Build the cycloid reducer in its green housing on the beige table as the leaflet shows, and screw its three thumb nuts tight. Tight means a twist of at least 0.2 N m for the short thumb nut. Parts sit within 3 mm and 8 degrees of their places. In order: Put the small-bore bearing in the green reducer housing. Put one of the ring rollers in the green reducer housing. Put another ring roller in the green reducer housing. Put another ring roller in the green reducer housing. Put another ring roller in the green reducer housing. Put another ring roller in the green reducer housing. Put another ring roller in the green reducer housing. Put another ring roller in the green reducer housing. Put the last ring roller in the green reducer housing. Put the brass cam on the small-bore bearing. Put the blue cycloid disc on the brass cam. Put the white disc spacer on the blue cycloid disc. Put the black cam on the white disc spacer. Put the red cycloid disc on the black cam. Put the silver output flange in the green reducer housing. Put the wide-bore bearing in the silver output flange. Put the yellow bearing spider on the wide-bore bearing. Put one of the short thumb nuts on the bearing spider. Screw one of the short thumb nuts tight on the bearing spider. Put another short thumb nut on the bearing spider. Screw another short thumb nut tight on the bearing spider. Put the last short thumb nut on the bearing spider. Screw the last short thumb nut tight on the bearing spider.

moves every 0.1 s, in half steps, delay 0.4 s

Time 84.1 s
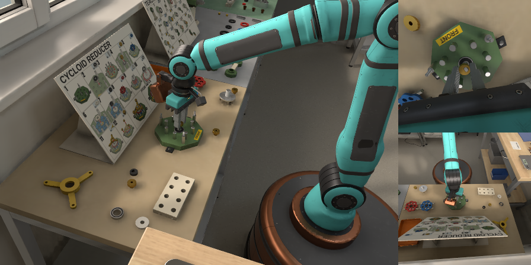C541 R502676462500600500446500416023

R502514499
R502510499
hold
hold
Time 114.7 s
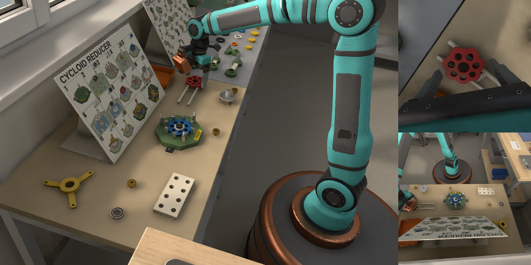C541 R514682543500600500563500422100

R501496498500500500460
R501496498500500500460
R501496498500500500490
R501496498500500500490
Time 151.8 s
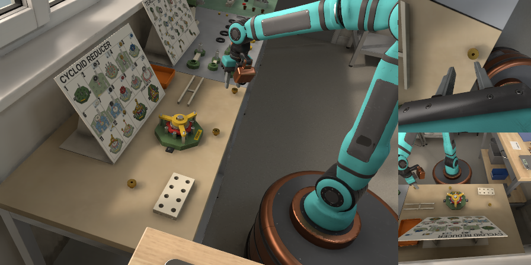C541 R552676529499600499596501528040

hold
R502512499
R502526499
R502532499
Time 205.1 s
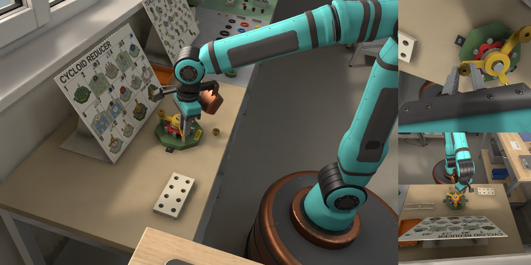C541 R505669445500600500460499591024

R502498500
hold
hold
hold
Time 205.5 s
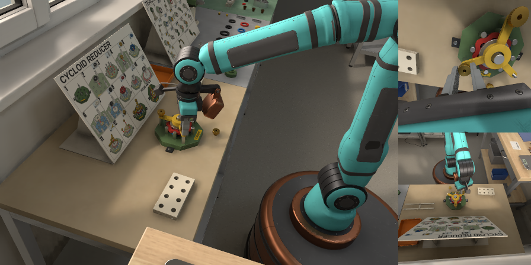C541 R505669445500600500485500599024

R502498500500456500510
R502500500500414500508
R500500500500376500500
R500500500500362500500
R500498500500356500500
R502498501500356500500
R503498500500356500500
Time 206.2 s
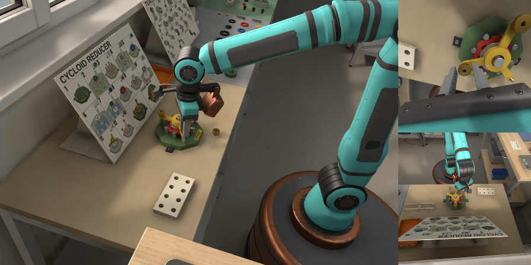C541 R505669445500600500467500594032

R503498501500356500500
R502498500500354500500
R502498500500354502500
R502500500500354502500
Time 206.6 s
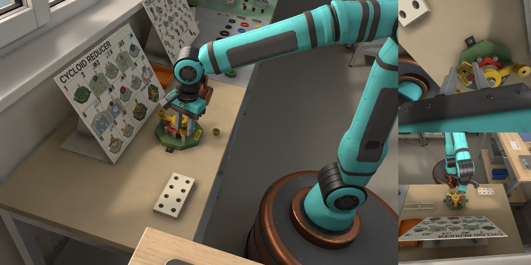C541 R505669445500600500410500544032

R502500501499354502500
R502498501500354500500
R501498501500356500500
R502498499500356500500
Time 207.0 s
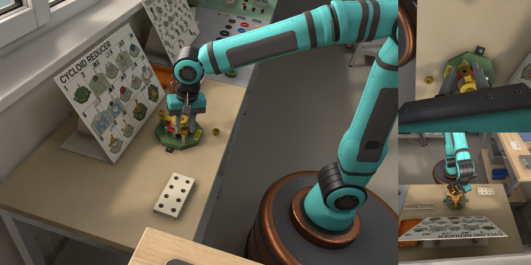C541 R505669445500600500406500465032

R502498499500356500500
R502500500500354500500
R502500500500354500500
R502500500500354500500
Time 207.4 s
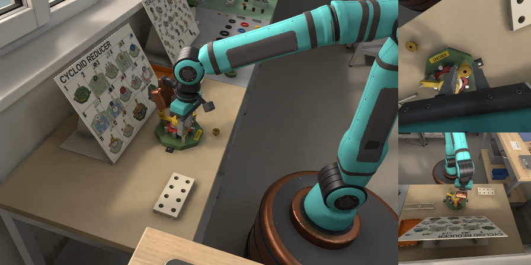C541 R505669445500600500462500408032

R502498501500356500500
R502498501500356500500
R501498501500354500500
R502498499500354500500
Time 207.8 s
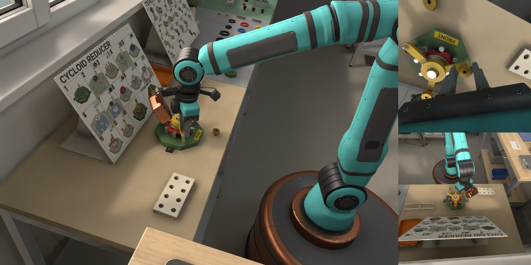C541 R505670445500600500541500409032

R502498499500354500500
R502498500500356500500
R502498500500356498500
R502498501501354498500
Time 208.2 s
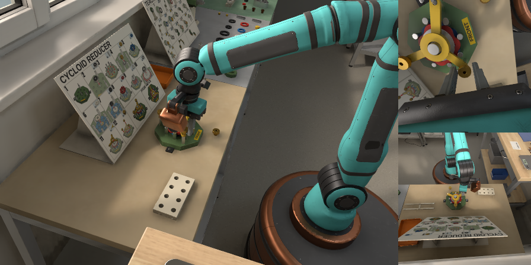C541 R505670445500600501594500467032

R500498500500354500500
R500498500500388500468
R500498500500472500500
R503498501500558500500
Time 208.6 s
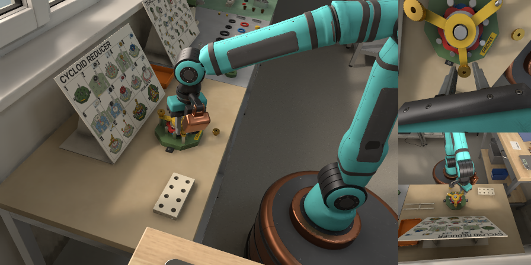C541 R505670445499600500589500546032

R503498501500616500500
R503498501500638500500
R503498500500644500500
R502498501500646500500
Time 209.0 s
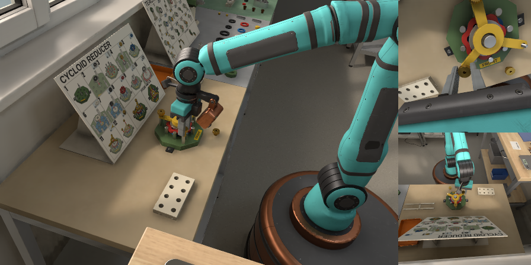C541 R505670445500600500544500590024

R502498501500646500500
R502498500500646500500
R502498500500644500500
R502498500498644500500
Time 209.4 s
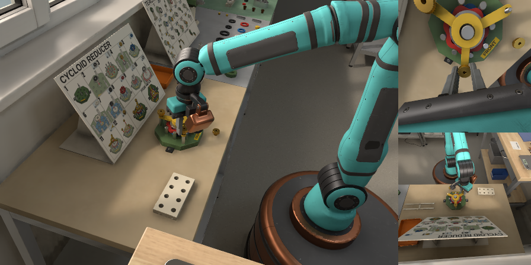C541 R505670445500600500591500542024

R503498501498644501500
R503498501498646501500
R501498501500646500500
R502498501500646500500
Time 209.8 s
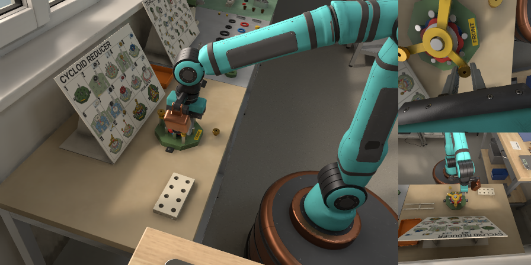C541 R505670445500600500593500462024

R502498501500646500500
R502498500500646500500
R502498502500646500500
R502498501500644500500
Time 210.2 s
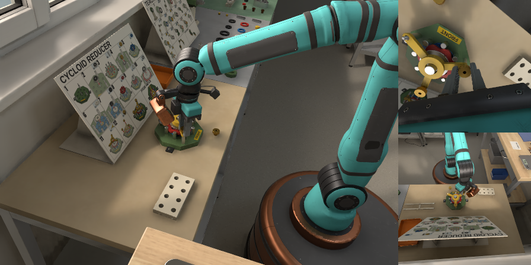C541 R505670445500600500536500407024

R501498502500644500500
R501498502500644500500
R502498501500646500500
R502498501500646500500
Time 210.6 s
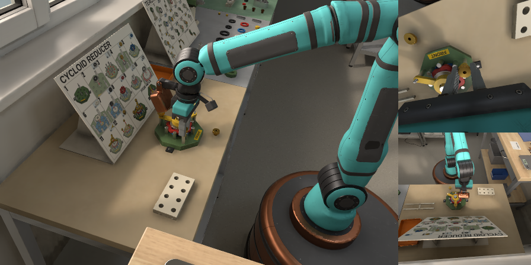C541 R505670444500600500457500410024

R502498501500646500500
R502498502500646500500
R502498502500646500500
R503498501500646500500
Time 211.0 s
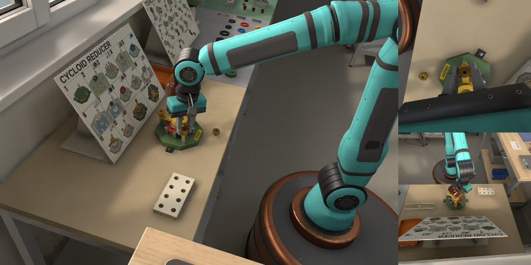C541 R505670444500600500405500469024

R503498501500644500500
R501498502500644500500
R502498501500612500500
R504498502500570500500
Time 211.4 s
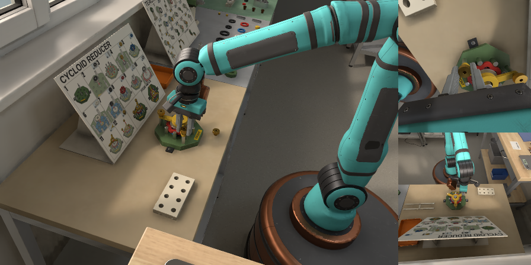C541 R505670444500600500408500539024

hold
hold
hold
hold
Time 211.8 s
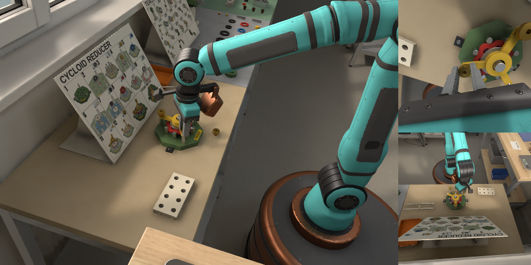C541 R505670444500600500465500594024

R502498500
hold
hold
hold
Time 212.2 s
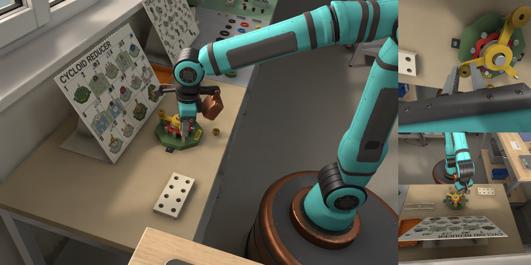C541 R505670444500600500485500599024

R502498500500500500500
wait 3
R502498500500458500510
R502498500500418500508
R502498500500384500500
R502498501500368500500
R502498501500360500500
R503498500500356500500
R503498500500356500500
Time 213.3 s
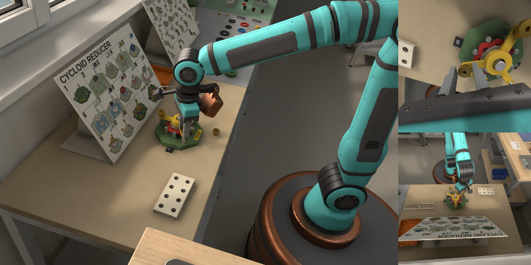C541 R505670445500600500469500595032

R502498499500356500500
R502498499501354502500
R502498500500354502500
R502498500500354502500
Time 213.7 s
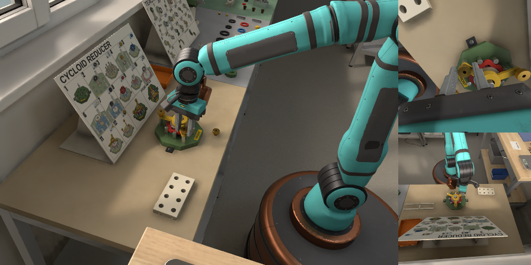C541 R505670445500600500412500547032

R502498501500356500500
R502498501500356500500
R501498501500354500500
R500496500500354500500
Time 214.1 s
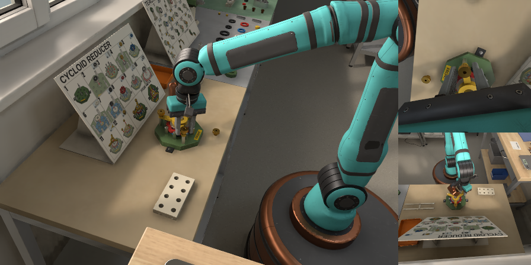C541 R505670444500600500409500459032

R502496499500354500500
R502498500500356500500
R502498500500356500500
R502498500500356500500
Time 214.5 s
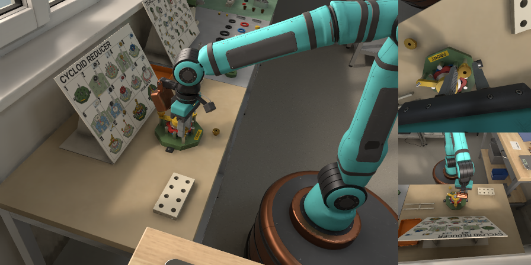C541 R505670445500600500467500405032

R502498501500354500500
R502498501500354500500
R501498501500354500500
R500498500499354498500
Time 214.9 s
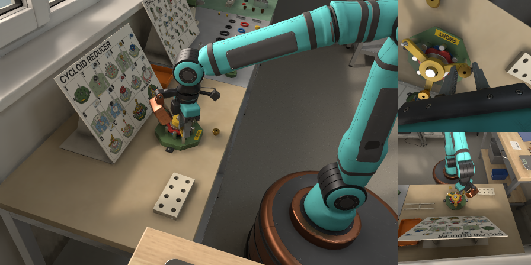C541 R505670444500600501546500411032

R502498499499354498500
R502498500500356500500
R502498500500356500500
R502496500500356500500
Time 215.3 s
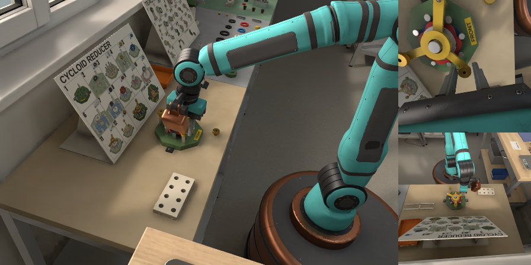C541 R505670445500600501593501463032

R502498501500354500500
R500498500500374500468
R501498499500454500500
R502498499500542500500
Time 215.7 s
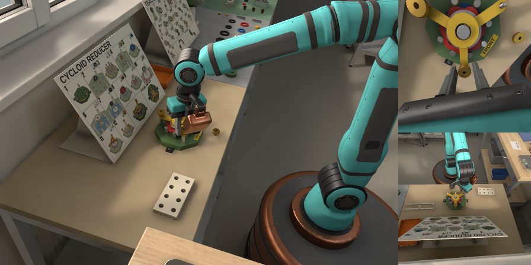C541 R505670445500600500586500551032

R503498501500608500500
R503498501500636500500
R503498500500644500500
R502498501500644500500
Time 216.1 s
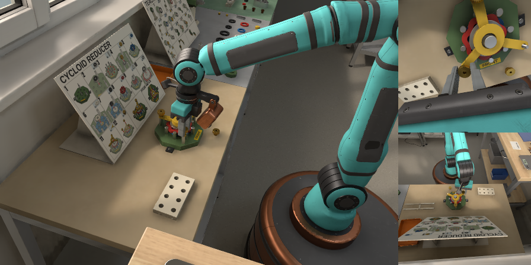C541 R505670445500600500546500589024

R502498501498644499500
R502498501498644499500
R502498500500646500500
R502498500500646500500
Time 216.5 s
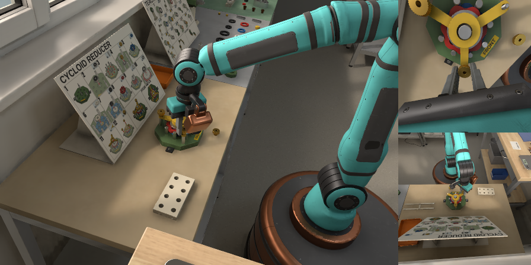C541 R505670445500600500593500536024

R502498499500646500500
R502498499500646500500
R501498501500646500500
R502498501500646500500
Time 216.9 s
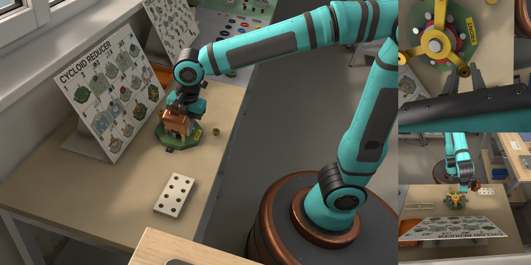C541 R505670445500600500590500457024

R502498501500644500500
R502498500500644500500
R502498500500644500500
R502498500500646500500
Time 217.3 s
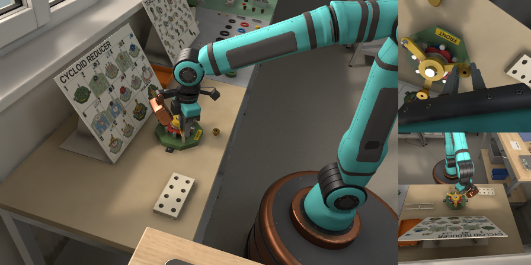C541 R505670445500600500530500405024

R502498499500646500500
R501498502500646500500
R501498501500646500500
R502498501500646500500
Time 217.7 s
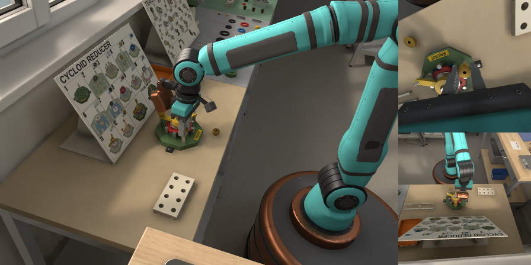C541 R505670444500600500461500408024

R502498501500646500500
R502498500500644500500
R502498500500644500500
R502498501500644500500
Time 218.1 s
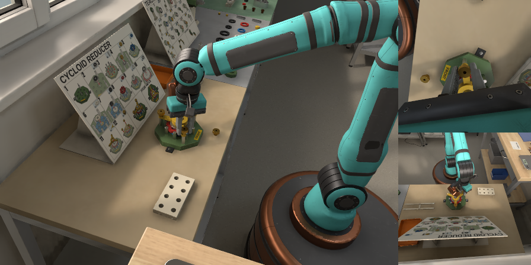C541 R505670444500600500403500475024

R503498501500646500500
R501498502500646500500
R502498501500622500500
R502498501500578500500
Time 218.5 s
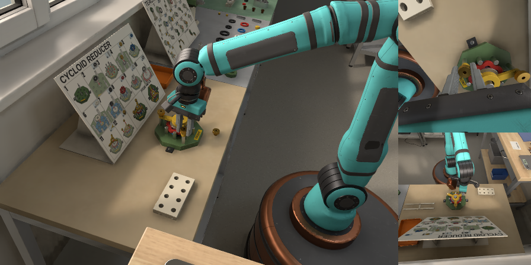C541 R505670444500600500415500553024

hold
hold
hold
hold
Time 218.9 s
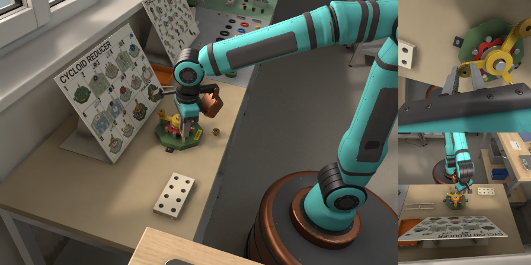C541 R505670444500600500476500597024

R502498500500456500510
R502498500500410500508
R502498500500372500500
R502498501500358500500
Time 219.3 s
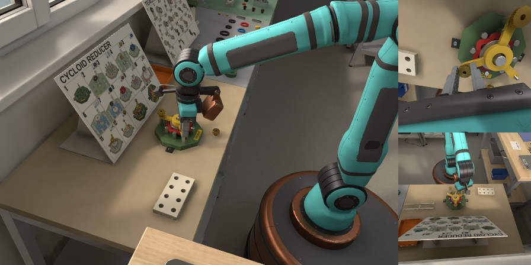C541 R505670444500600500485500599024

R502496501500356500500
R503496500500354500500
R502498499500354500500
R502498499501354502500
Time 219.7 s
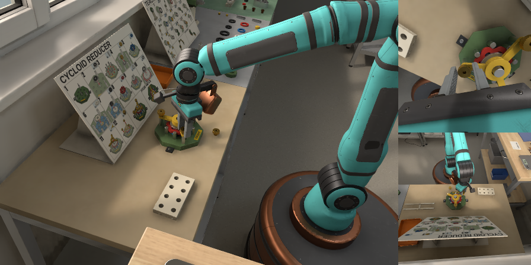C541 R505670445500600500441500581032

R502498500500356502500
R502498500500356502500
R502498500500356500500
R502498501500354500500
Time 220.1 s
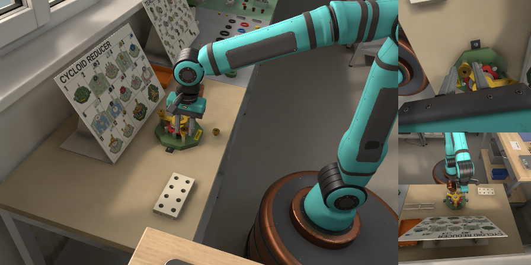C541 R505670445500600500401500513032

R502498501500354500500
R501496501500354500500
R502498499500356500500
R502498499500356500500
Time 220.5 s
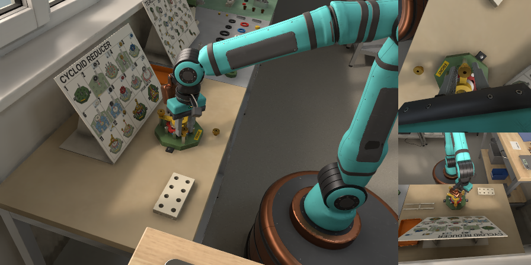C541 R505670445500600500423500437032

R502498500500354500500
R502498500500354500500
R502498500500354500500
R502498501498356499500
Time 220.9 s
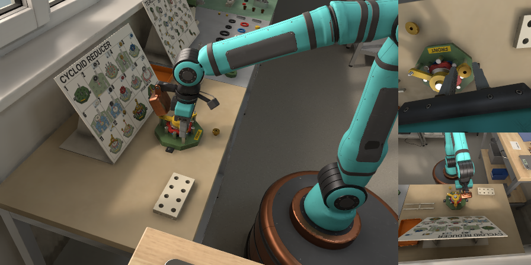C541 R505670445500600500483500401032

R502498501498356499500
R500496500500354500500
R500498500500354500500
R502498499500354500500
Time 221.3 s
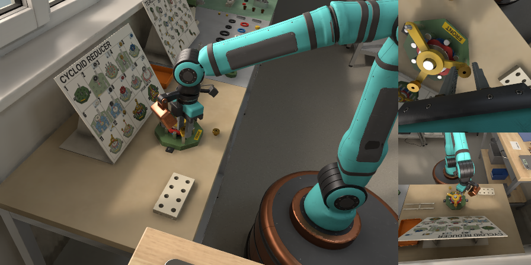C541 R505670444500600501568501427032

R502498500500356500500
R502498500500356500500
R502496501500354500500
R502498501500354500500
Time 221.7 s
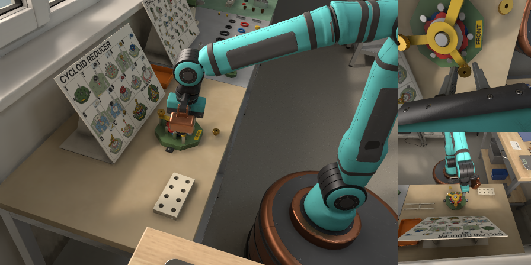C541 R505670444500600500600500499032

R502498501500396500468
R502498499500482500500
R502498499500566500500
R502498499500618500500
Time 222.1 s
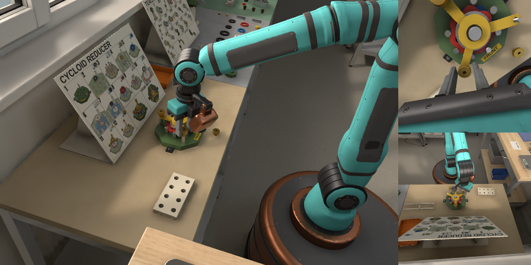C541 R505670445499600500569500572032

R503498501500638500500
R503498500499644499500
R502498501498646499500
R502498501500646500500
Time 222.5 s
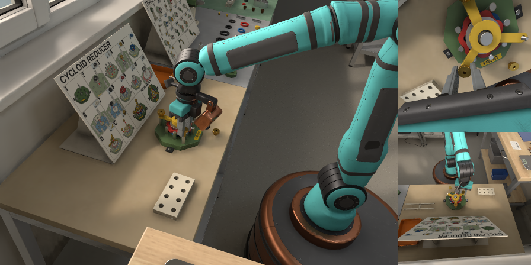C541 R505670445499600500562500579024

R502498500500646500500
R502498500500646500500
R502498500500646500500
R502498499500644500500
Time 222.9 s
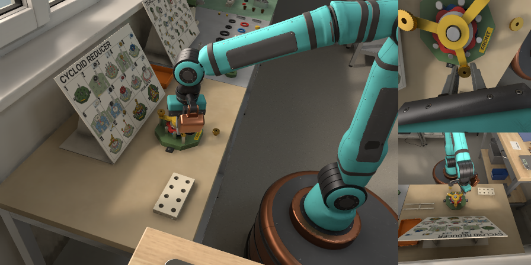C541 R505670445500600500599500510024

R502498499500644500500
R501498501500644500500
R502498501500646500500
R502498501500646500500
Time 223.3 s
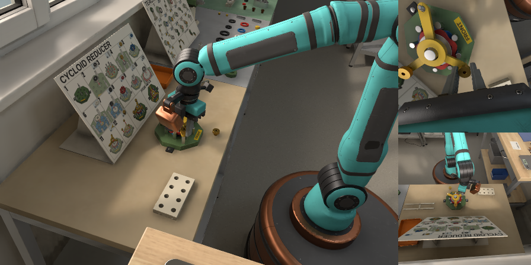C541 R505670445500600500576500434024

R502498500500646500500
R502498500500646500500
R502498499500646500500
R500498500500646500500
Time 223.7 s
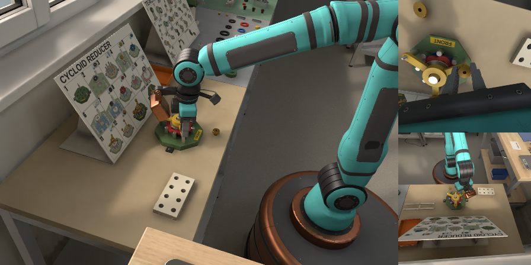C541 R505670444500600500505500400024

R501498502500644500500
R502498501500644500500
R502498501500644500500
R502498501500646500500
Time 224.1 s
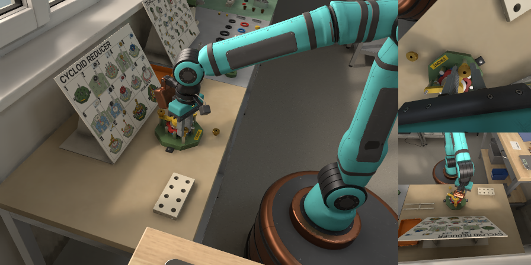C541 R505670444500600500430500428024

R502498500500646500500
R502498500500646500500
R503498501500646500500
R503498501500646500500
